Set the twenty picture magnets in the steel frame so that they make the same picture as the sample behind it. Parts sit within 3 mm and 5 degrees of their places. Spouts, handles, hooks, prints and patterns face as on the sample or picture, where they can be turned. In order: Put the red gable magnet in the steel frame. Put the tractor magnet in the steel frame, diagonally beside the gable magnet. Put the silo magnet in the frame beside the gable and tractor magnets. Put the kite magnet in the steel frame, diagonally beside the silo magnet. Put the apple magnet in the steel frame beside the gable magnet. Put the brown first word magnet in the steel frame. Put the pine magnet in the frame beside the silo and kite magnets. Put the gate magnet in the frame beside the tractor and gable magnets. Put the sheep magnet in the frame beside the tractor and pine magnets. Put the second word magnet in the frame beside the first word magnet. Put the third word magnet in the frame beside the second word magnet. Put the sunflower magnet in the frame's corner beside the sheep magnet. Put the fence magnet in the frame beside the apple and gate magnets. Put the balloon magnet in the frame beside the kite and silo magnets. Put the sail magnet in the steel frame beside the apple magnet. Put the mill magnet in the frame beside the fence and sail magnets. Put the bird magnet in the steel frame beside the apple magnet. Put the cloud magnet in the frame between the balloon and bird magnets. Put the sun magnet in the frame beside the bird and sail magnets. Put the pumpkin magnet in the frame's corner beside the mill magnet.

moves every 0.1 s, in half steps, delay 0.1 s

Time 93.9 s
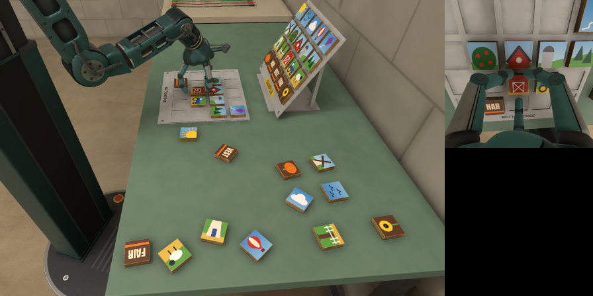C544 R489629464514599495457502410052t500480652i517510652m445532653e422581410

R500470487500502500500
R496472466500504500500
R492478440501506502500
R494488412503510501500
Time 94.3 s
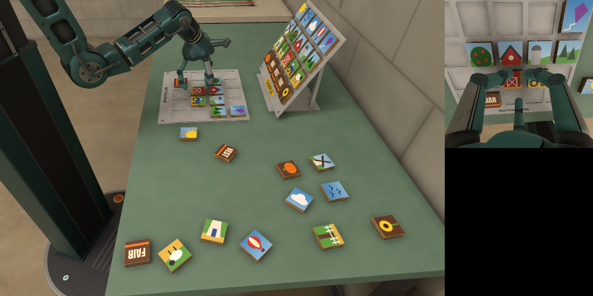C544 R489623458513599495456502410052t500480652i517510652m445532653e422582408

R498496392503516501500
R499500381503518503500
R498502377503520503500
R498502377503524503500
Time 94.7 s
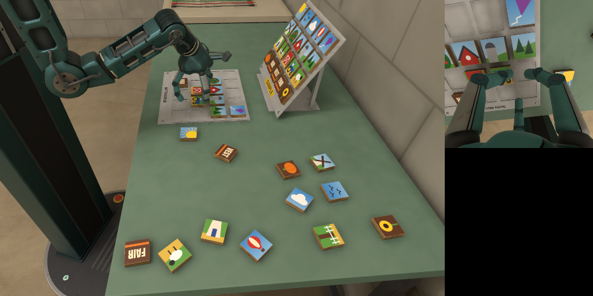C544 R488622434511599497445504416052t500480652i517510652m445532653e413583400

R498500379501526502500
R498500377501528502500
R497502375501530504500
R499502375501530504500
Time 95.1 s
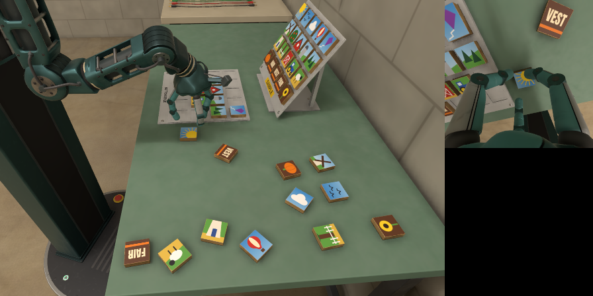C544 R487622407509600498429505429052t500480652i517510652m445532653e406583398

R499500377501530504500
R499500377501530502500
R499500377501530502500
R499500375501528504500
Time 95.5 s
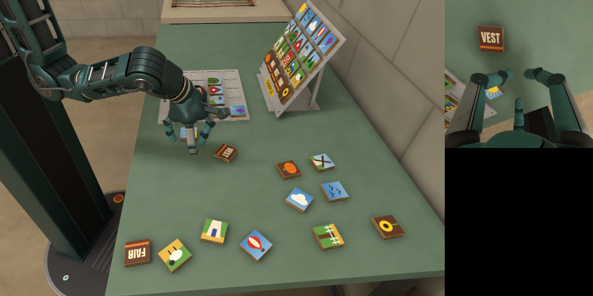C544 R486622377506600499414505450052t500480652i517510652m445532653e410583397

R501500374501526504500
R501500376499522504500
R499500375499520504500
R499502377501518504500
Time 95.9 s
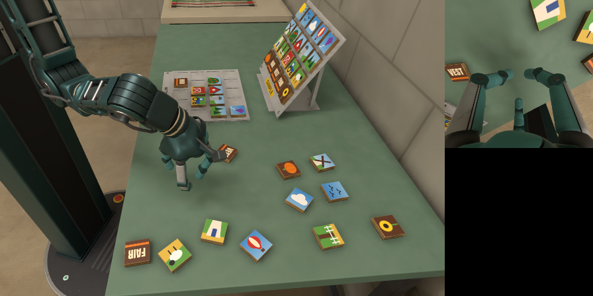C544 R486622349503600500406503466052t500480652i517510652m445532653e420582387

R499502377499516503500
R498506379499514503500
R498512385499512504500
R498514404499508503500
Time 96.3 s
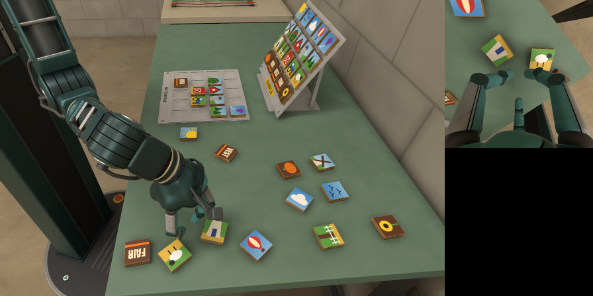C544 R485623326501600500403501475052t500480652i517510652m445532653e427578375

R498514427498506501500
R499512456
R500508481
R501504496500500500500
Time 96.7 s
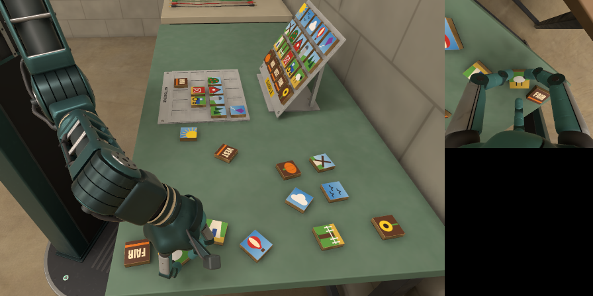C544 R485626312500600500402500479052t500480652i517510652m445532653e431573363

R500502500
hold
hold
R501514502
R503528501500498500500
